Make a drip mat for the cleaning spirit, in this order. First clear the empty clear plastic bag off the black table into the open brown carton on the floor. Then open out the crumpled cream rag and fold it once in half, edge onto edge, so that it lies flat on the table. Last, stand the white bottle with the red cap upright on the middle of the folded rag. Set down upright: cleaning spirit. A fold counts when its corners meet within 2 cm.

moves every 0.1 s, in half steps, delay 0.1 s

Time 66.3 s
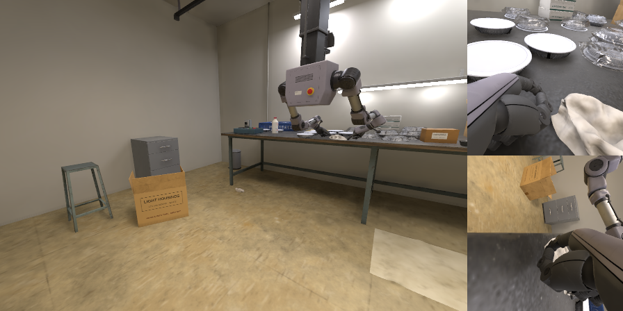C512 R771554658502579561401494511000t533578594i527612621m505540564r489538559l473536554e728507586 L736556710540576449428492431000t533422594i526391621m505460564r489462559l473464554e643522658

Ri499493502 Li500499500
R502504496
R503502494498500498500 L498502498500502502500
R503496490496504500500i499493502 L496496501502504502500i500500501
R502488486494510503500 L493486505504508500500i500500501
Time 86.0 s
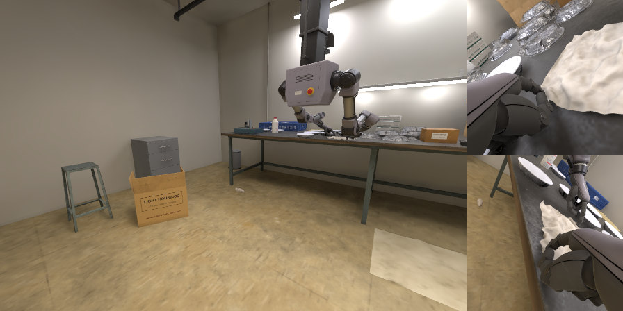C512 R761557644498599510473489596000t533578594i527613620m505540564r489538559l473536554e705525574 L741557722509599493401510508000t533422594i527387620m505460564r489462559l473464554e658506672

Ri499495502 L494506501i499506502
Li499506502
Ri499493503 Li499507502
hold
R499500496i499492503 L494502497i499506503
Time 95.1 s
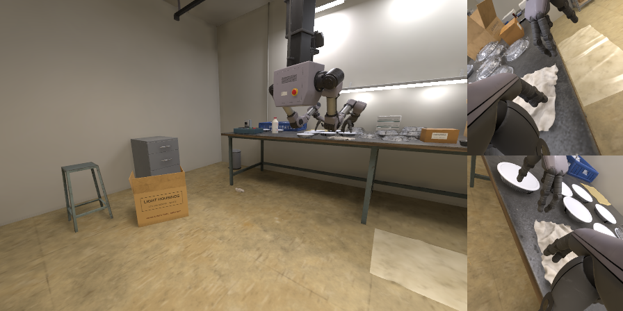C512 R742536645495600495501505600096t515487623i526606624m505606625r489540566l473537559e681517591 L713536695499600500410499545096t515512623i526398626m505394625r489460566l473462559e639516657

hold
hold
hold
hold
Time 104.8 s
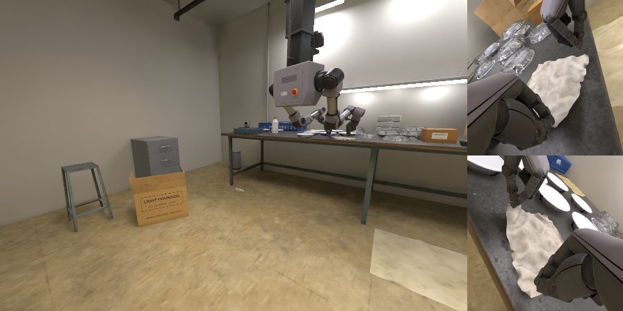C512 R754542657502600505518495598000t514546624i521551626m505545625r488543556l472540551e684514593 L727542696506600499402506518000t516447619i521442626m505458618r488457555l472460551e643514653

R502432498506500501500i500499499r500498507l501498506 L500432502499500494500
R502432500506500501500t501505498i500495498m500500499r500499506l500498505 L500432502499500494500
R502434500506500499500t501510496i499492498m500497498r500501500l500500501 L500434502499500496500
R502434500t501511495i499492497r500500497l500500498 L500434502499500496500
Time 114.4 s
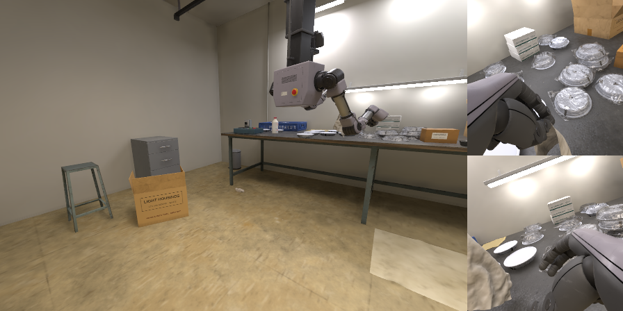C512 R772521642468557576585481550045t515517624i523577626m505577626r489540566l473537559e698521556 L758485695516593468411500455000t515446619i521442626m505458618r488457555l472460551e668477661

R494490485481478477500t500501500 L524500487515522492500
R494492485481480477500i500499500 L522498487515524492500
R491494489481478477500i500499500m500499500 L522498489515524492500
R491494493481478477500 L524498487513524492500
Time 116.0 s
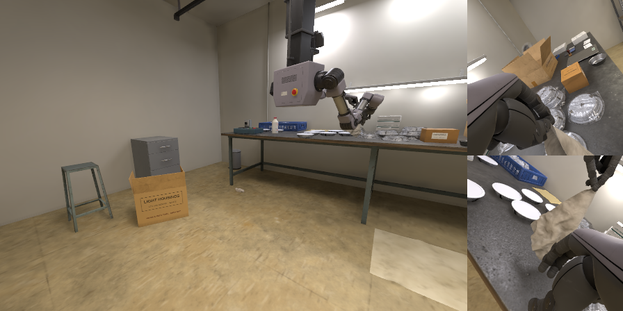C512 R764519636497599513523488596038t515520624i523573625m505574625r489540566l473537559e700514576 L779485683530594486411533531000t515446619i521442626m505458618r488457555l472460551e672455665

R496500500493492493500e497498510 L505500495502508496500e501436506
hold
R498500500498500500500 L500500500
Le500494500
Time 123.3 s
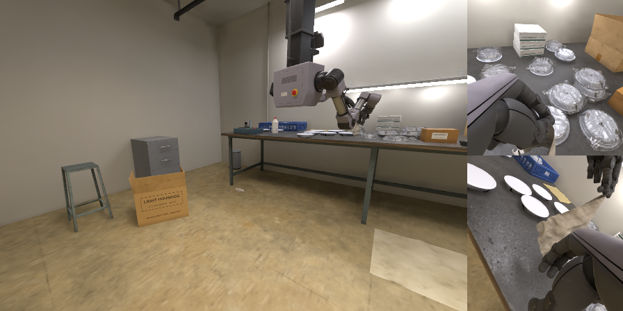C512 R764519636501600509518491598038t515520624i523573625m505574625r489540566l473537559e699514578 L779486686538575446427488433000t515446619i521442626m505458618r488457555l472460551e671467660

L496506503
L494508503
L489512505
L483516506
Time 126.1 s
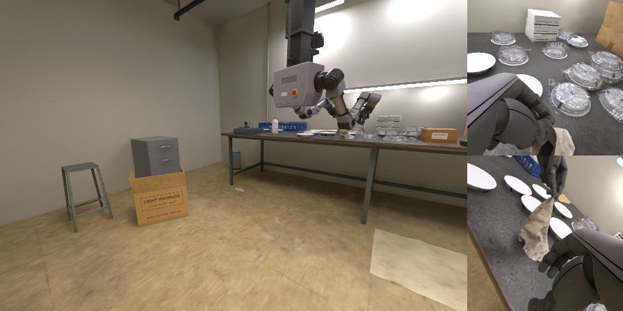C512 R764519636501600509518491598038t515520624i523573625m505574625r489540566l473537559e699514578 L756508697538575446427488433000t515446619i521442626m505458618r488457555l472460551e658497660

L493498525
L492498531
L494500535
L495502538
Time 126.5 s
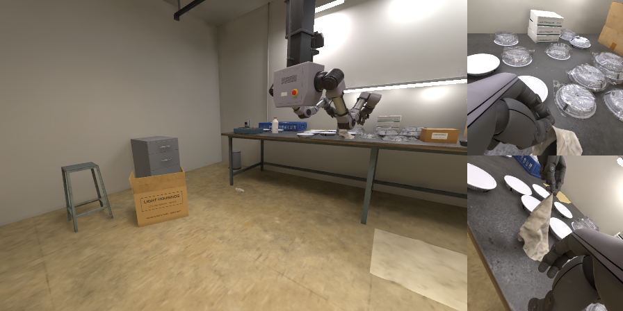C512 R764519636501600509518491598038t515520624i523573625m505574625r489540566l473537559e699514578 L755508702538575446427488433000t515446619i521442626m505458618r488457555l472460551e657496664

L493504539
L493506537
L495506538
L496508534
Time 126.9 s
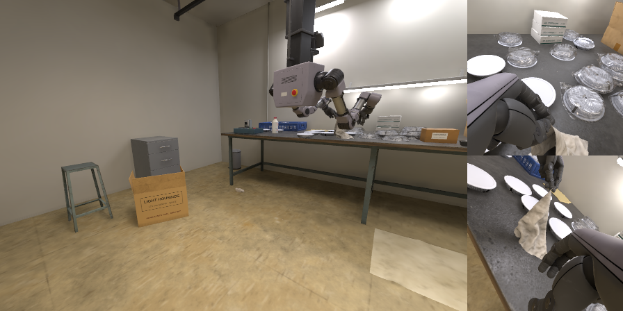C512 R764519636501600509518491598038t515520624i523573625m505574625r489540566l473537559e699514578 L753509711538575445427488433000t515446619i521442626m505458618r488457555l472460551e656493672

L496506530
L498504520
L499504512
L499502506
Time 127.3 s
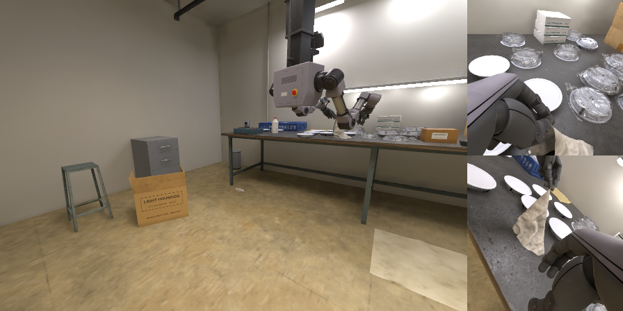C512 R764519636501600509518491598038t515520624i523573625m505574625r489540566l473537559e699514578 L753510716538575445427488433000t515446619i521442626m505458618r488457555l472460551e655491675

hold
hold
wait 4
Rt503502500i500504500
Rt526515499i502519500m500510502r500499505l500500501
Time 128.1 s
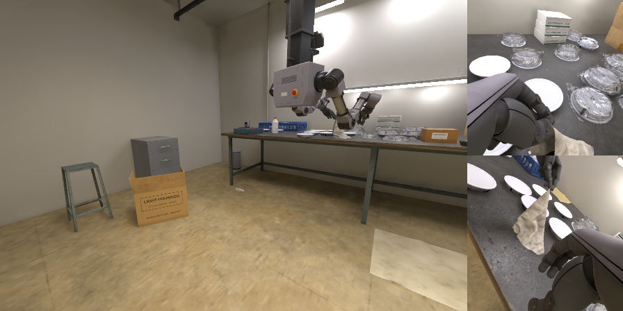C512 R764519636501600509518491598038t515520624i523573625m505574625r489540566l473537559e699514578 L753510716538575446427488433000t515446619i521442626m505458618r488457555l472460551e655491675

Rt547535487i504541493m500529503r500506530l500499512
Rt546553470i506557478m500561489r497545553l496521539
Rt520561458i505543478m500558482r493589535l487564538
Rt492550463m500538481r492591500l483580511
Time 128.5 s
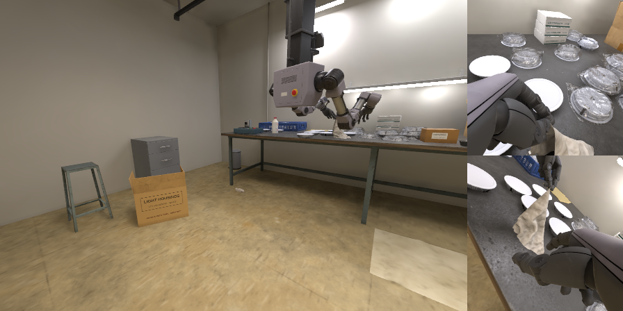C512 R764519636501600509518491598043t573575596i529632608m505633619r486586622l469561601e699514578 L753510716538575446427488433000t515446619i521442626m505458618r488457555l472460551e655491675

Ri501508493m500515489l488556488
Rt492508495i501504495m500508493
Rt498496506i500496503m500485510r500500499l498507494
Rt494489513i498486511m500427516r504456518l503487509
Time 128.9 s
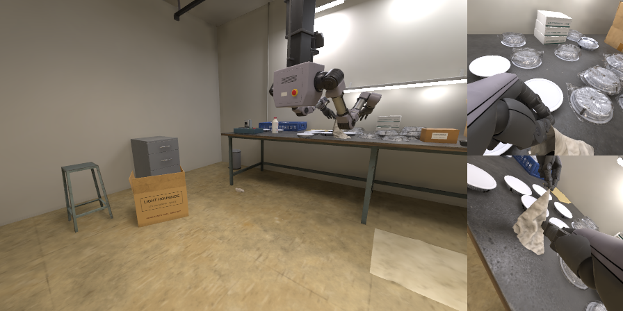C512 R764519636501600509518491598028t559601576i530640601m505648607r480640603l457617590e699514578 L753510716538575446427488433000t515446619i521442626m505458618r488457555l472460551e655491675

Rt485484516i498480515m500396480r508409499l513440511
Rt477483512i498478514m500421444r507409454l517419479
Rt483489506r503450439l511442456
Rt490495500i499491505m500496477l503480461
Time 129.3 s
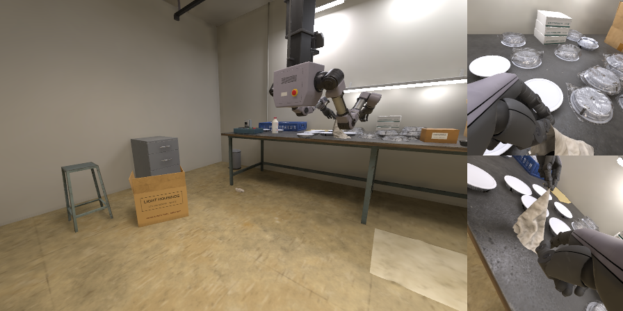C512 R764519636501600509518491598000t537582594i527614619m505540573r489536571l473537574e699514578 L753510716538575446427488433000t515446619i521442626m505458618r488457555l472460551e655491675

Rt497496502m500500493
Rt498497502m500501495r500501497l500500494
R500504504t499498501l500501495
R497510512502496498500
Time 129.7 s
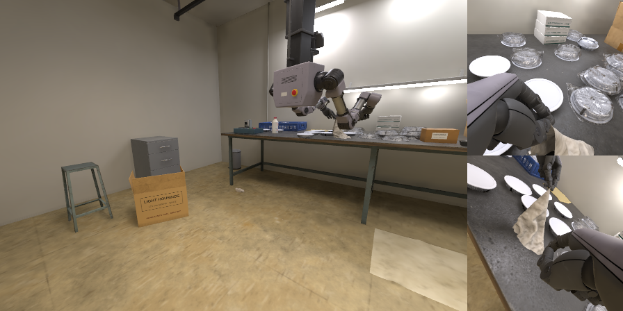C512 R764519636501600509518491598000t533578595i526610622m505540565r489537559l473535557e699514578 L753510716538575446427488433000t515446619i521442626m505458618r488457555l472460551e655491675

R493522523506494499500
R489536539508490499500
R485548553512486498500
R482558564515484496500
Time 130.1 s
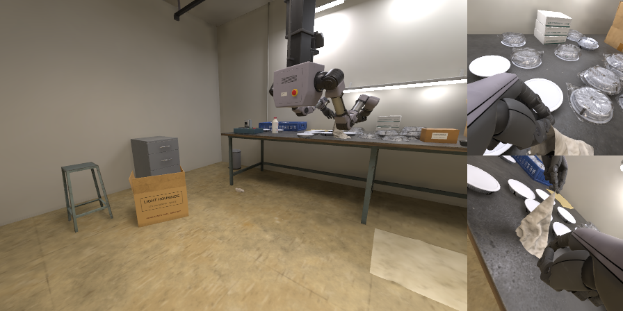C512 R762527644502599515511485598000t533578595i526610622m505540564r489538559l473536554e696516581 L753510716538575446427488433000t515446619i521442626m505458618r488457555l472460551e655491675

R481564568516484498500
R481564570516482498500
R481562568517482496500
R484562566515484496500
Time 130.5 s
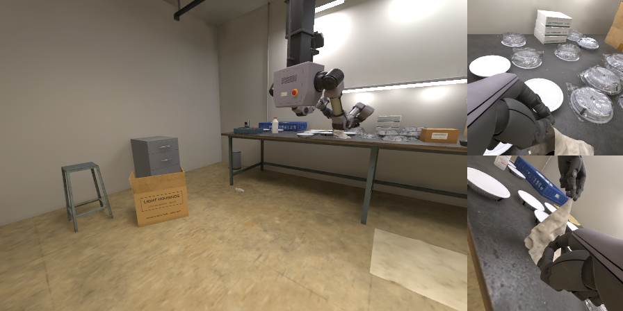C512 R758538657500597525499475597000t533578595i526610622m505540564r489538559l473536554e693516584 L753510716538575446427488433000t515446619i521442626m505458618r488457555l472460551e655491675

R484558563512488498500
R489550555510492499500
R492544547506494499500
R495538540
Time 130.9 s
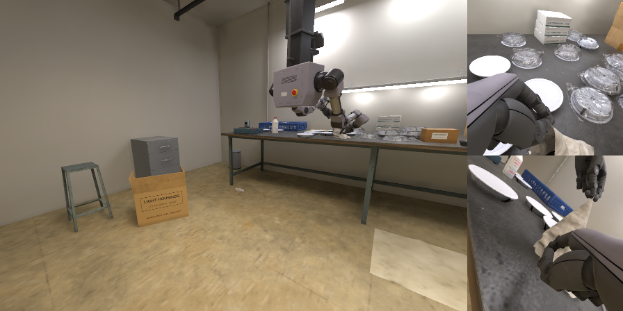C512 R755552672499594533490467594000t533578595i526610622m505540564r489538559l473536554e693512590 L753510716538575446427488433000t515446619i521442626m505458618r488457555l472460551e655491675

R498532534
R500528532
R500522528
R499516522
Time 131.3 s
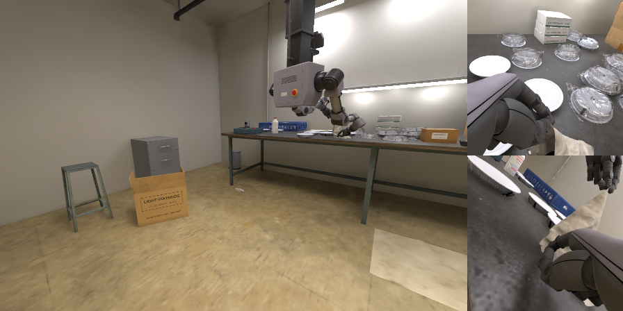C512 R755558679499594533490467594000t533578595i526610622m505540564r489538559l473536554e696507594 L753510716538575446427488433000t515446619i521442626m505458618r488457555l472460551e655491675

R500510516e509478511
R501506510
R501502506
R500502502
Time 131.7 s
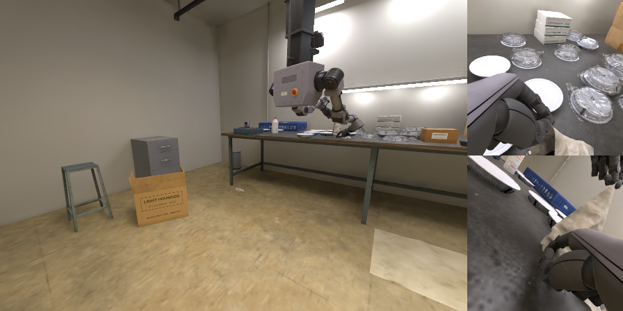C512 R755559681499594533490467594000t533578595i526610622m505540564r489538559l473536554e697503596 L753510716538575446427488433000t515446619i521442626m505458618r488457555l472460551e655490675

hold
hold
hold
R497500506
R495500509
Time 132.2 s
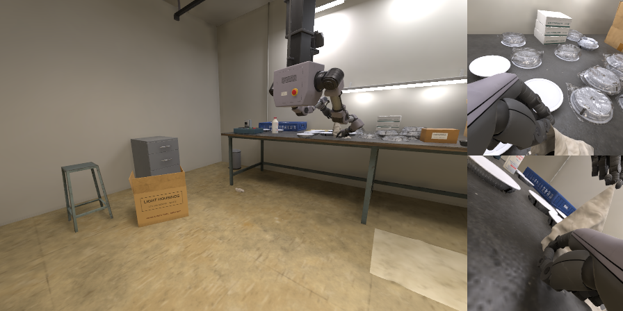C512 R754559682499594533490467594000t533578595i526610622m505540564r489538559l473536554e697503597 L753510716538575446427488433000t515446619i521442626m505458618r488457555l472460551e655490675

hold
hold
hold
hold
hold
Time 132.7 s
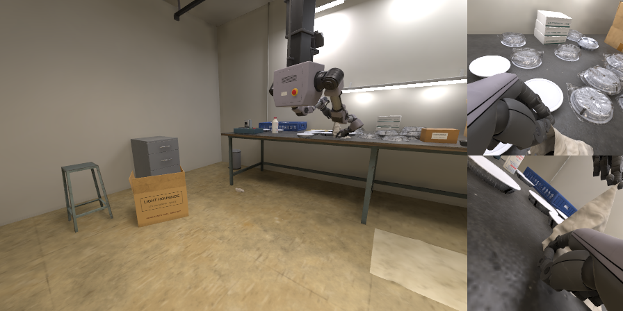C512 R754559682499594533490467594000t533578595i526610622m505540564r489538559l473536554e697503597 L753510716538575446427488433000t515446619i521442626m505458618r488457555l472460551e655490675

R500504500
R500506500
R500506500
R500506500
R500506500500500500500
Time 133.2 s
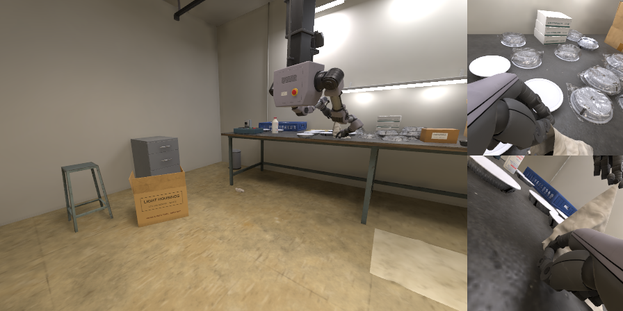C512 R754560683500594533490467594000t533578595i527611621m505540564r489538559l473536554e698502597 L753510716538575446427488433000t515446619i521442626m505458618r488457555l472460551e655490675

R498506500i500499500
hold
Ri500498501
Ri500497501
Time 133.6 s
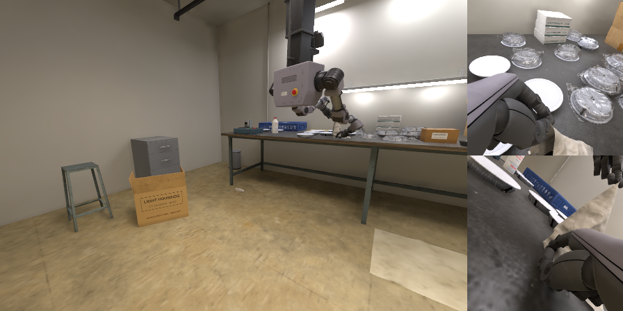C512 R754560683500594534490466594000t533578595i527612621m505540564r489538559l473536554e698503597 L753510716538575446427488433000t515446619i521442626m505458618r488457555l472460551e655490675

hold
R498504498i500497501 L500502500
R495504493i500496501 L498506500
R492504487 L494512497
R487504478i500496502 L490520497500502500500
R482504469i500496502 L486528496502504502500
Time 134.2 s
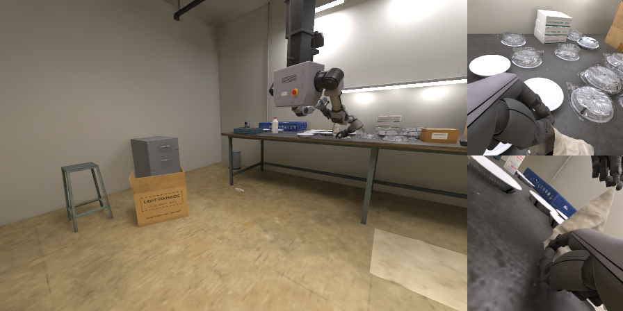C512 R753560681500594534490466594000t533578595i527611621m505540564r489538559l473536554e696504596 L752512716538575446427488433000t515446619i521442626m505458618r488457555l472460551e655491675

R480504463 L483532494502504502500
R481506459 L477532491504504502500
R487506456 L471530486506506503500
R492506453 L468526484506508503500
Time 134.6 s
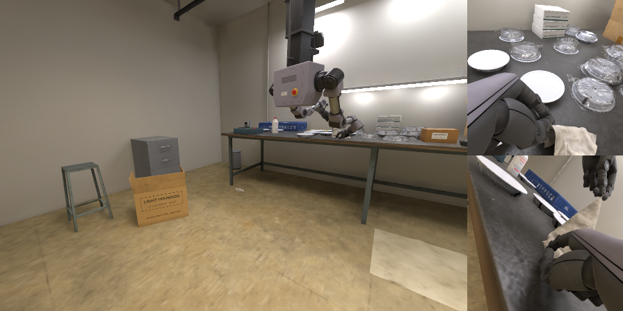C512 R750560674500594534490466594000t533578595i527611621m505540564r489538559l473536554e690513591 L748518715535577446425488435000t515446619i521442626m505458618r488457555l472460551e652496674

R496504453i499495502 L464522481506510503500
R500504454 L460522481508512503500
R502506456i499494502 L460524481510512503500
R503506458 L464526481510512503500
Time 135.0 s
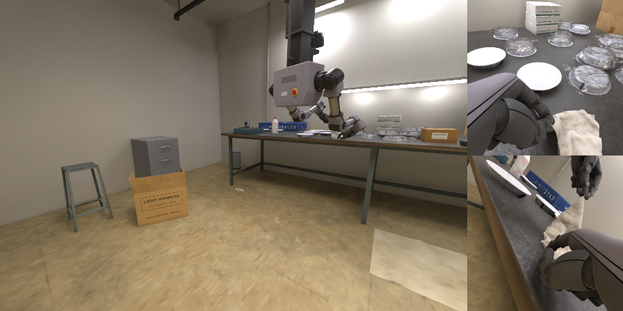C512 R749560664500594534490466594000t533578595i527611621m505540564r489538559l473536554e687519583 L739524711529581449420491441000t515446619i521442626m505458618r488457555l472460551e646505670

R507506461 L466528480508512503500
R509504463 L466530480507514505500
R509504463i499493502 L468532480509514505500
R508506465 L470532480511514505500
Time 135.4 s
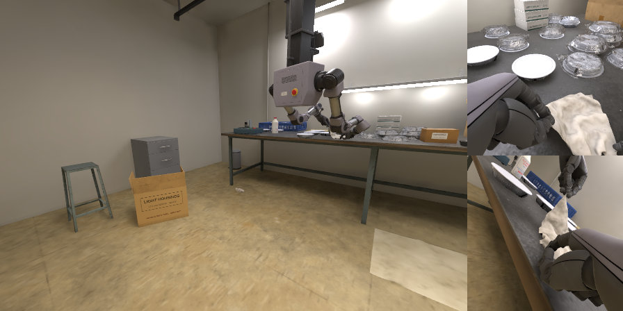C512 R751560656500594534490466594000t533578595i527611621m505540564r489538559l473536554e687521577 L732530707522585452415492448000t515446619i521442626m505458618r488457555l472460551e642511666

R508504467 L470536480511516505500
R510504471 L474536481511518505500
R509506475 L476538483511518505500
R507506477 L480540485511516505500
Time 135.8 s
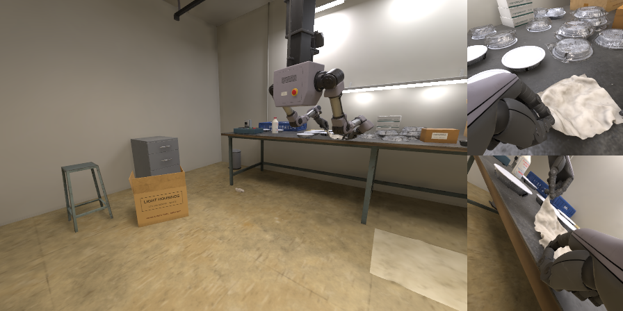C512 R753560651500594534490466594000t533578595i526610621m505540564r489538559l473536554e688522574 L726537703514589457410493457000t515445619i521441626m505458618r488457555l472460551e639514663

R507506479i499494503 L482542486513516506500
R504506480 L484544486513518506500
R504504482 L487538488512516503500
R503504488i499493502 L491532493508512503500
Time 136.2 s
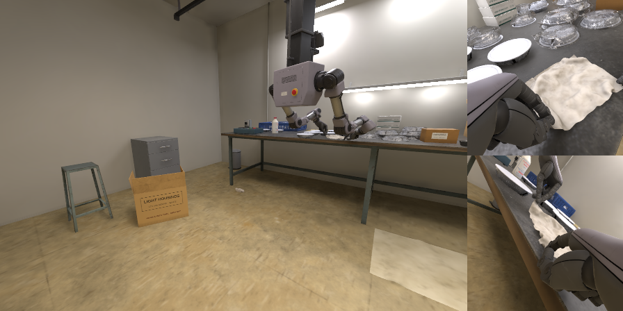C512 R754560647500594534490466593000t533578595i527611621m505540564r489538559l473536554e689523570 L722547701505594465405493469000t515445619i521441626m505458618r488457555l472460551e637517659

R503506492i499492502 L493524495506508503500
Ri499494502 L496514498504506502500
Ri499493502 L498506498
hold
